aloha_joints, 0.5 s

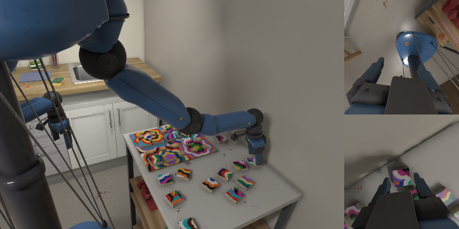R joints 31 41 46 -5 -73 20, 620 -556 896, 17 -20 -97, -76 -65 0, 66. L joints 7 -49 143 0 -94 -7, 147 224 906, 0 0 -100, 0 -100 0, 94. Torso joints 746. Base. Camera -293 -671 1571, 73 47 -49, 56 -83 5
[0.121, -0.864, 2.498, 0.000, -1.634, -0.121, 1.00, 0.533, 0.722, 0.809, -0.087, -1.282, 0.341, 0.70, 0.746, 0.000, 0.000, 0.000]

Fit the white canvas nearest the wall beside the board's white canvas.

[0.123, -0.864, 2.498, 0.000, -1.634, -0.123, 1.00, 0.532, 0.752, 0.667, -0.091, -1.174, 0.352, 0.27, 0.746, 0.000, 0.000, 0.000]
